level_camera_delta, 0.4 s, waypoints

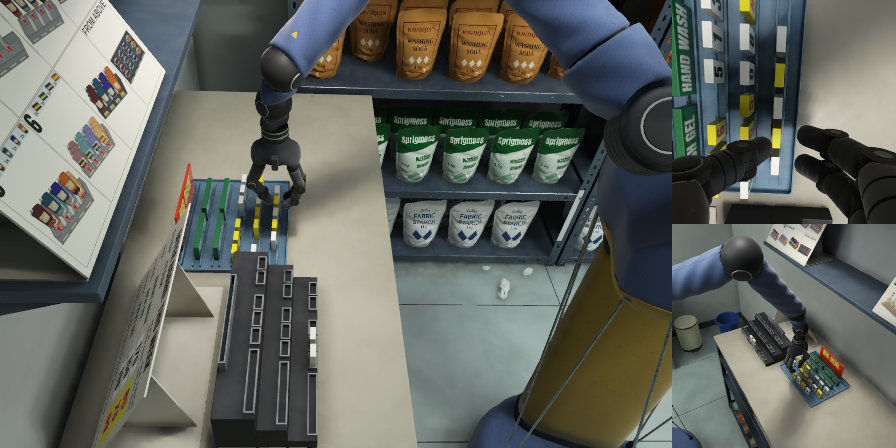R -97 915 1021, 1 100 0, 100 -1 2, 22, tips 0 -23 176, 15 22 178, -15 22 178. Base. Camera 1037, 3 70 71, 100 -5 0

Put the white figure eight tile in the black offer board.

R444532612500500501499i500499500m500499500 B500500500
